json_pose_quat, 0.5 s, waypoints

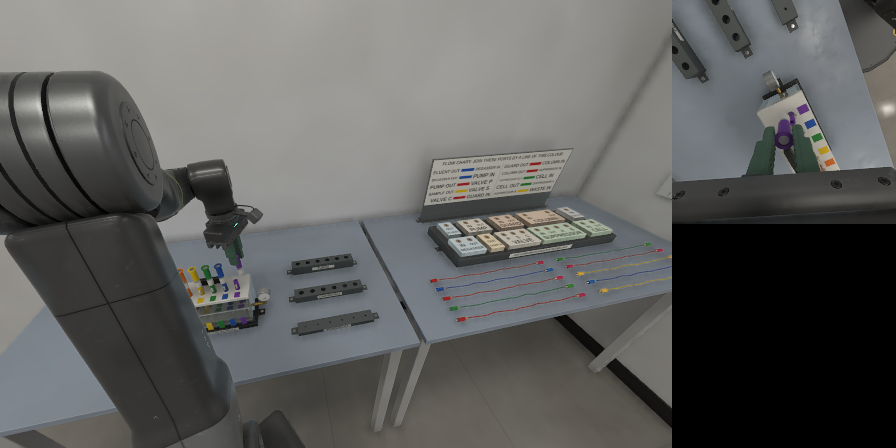R 446 -202 244, 0 -1 -100, -61 79 -1, 18. Base. Camera -103 -60 691, 62 -55 -56, -67 -74 0
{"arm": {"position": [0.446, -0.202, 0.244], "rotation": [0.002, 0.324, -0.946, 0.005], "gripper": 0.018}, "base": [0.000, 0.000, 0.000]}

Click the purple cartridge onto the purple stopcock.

{"arm": {"position": [0.454, -0.182, 0.237], "rotation": [-0.001, 0.323, -0.946, 0.000], "gripper": 0.000}}
